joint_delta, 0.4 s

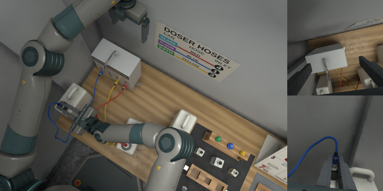R joints 102 -11 -124 113 140 33 139, 357 360 1034, -7 97 -25, 100 8 0, 15. L joints 111 19 -85 44 -85 113 -153, 752 240 1264, 0 0 -100, 0 -100 0, 128. Torso joints 723. Camera 422 -56 2000, 20 13 -97, 57 -82 0

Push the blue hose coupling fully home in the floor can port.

R475494485482493492493485 L500498499493499500495500 T499
